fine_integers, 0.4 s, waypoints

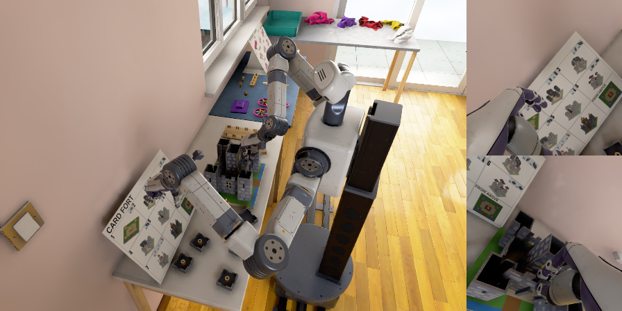R 348 68 189, 2 -3 -100, 100 4 1, 0, tips 14 38 125, 24 51 126, 6 54 125, -10 43 56, -22 42 51. L 462 480 297, 0 0 -100, -99 13 0, 74, tips 15 -3 124, 24 -91 126, 7 -91 125, -10 -40 66, -21 -39 59. Base. Camera -45 977 1060, 35 -67 -65, -90 -44 -2
34763,6768,18865,21576,22345,-218,0,1424,3783,12488,2389,5069,12573,557,5403,12510,-1002,4289,5589,-2197,4159,5106,46222,47955,29651,-20659,23635,-19,7370,1501,-259,12425,2352,-9128,12552,662,-9129,12544,-968,-3971,6607,-2138,-3871,5925,0,0,0

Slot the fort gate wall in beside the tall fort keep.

34781,6750,15359,21532,22400,-200,0,1665,5156,12124,2353,4940,12463,567,4989,12315,-1031,4228,5616,-2125,4073,5176,46246,47918,29669,-20660,23635,-15,7361,1508,-229,12423,2349,-9146,12551,658,-9147,12546,-969,-3972,6618,-2126,-3883,5912,0,-6,1
